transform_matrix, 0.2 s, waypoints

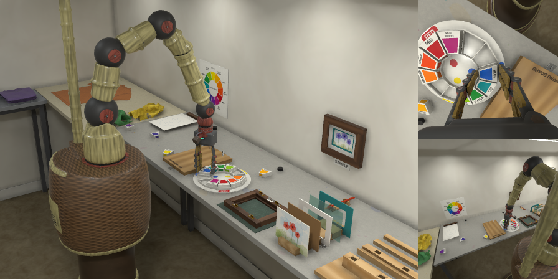R 485 28 863, 0 0 -100, -61 79 0, 56. Base. Camera -385 -1808 1846, 40 83 -38, 90 -44 0
matrix: -0.795 -0.607 0.003 0.485 -0.607 0.795 -0.001 0.028 -0.002 -0.003 -1.000 0.863; gripper: 0.056
base: 0.000 0.000 0.000

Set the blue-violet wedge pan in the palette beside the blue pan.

matrix: -0.805 -0.593 0.006 0.485 -0.593 0.805 0.006 0.037 -0.008 0.001 -1.000 0.884
